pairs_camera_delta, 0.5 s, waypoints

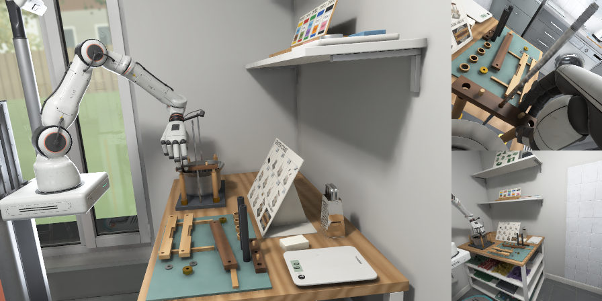R -179 64 1456, 10 98 20, -3 20 -98, 24, tips 20 51 175, 34 95 178, 9 96 177, -15 61 79, -32 59 72. Base. Camera 554, -8 -97 -21

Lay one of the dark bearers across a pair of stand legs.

position x=+2 y=+17 z=+4 rotation rx=-0.3 ry=+0.9 rz=-0.2 grip=-15 thumb thumb_x=+2 thumb_y=+30 thumb_z=-12 index index_x=-3 index_y=-16 index_z=-5 middle middle_x=-1 middle_y=-15 middle_z=-6 ring ring_x=+0 ring_y=+0 ring_z=+0 little little_x=+1 little_y=+0 little_z=+0 | base forward=+0 left=+0 turn_left=+0.0
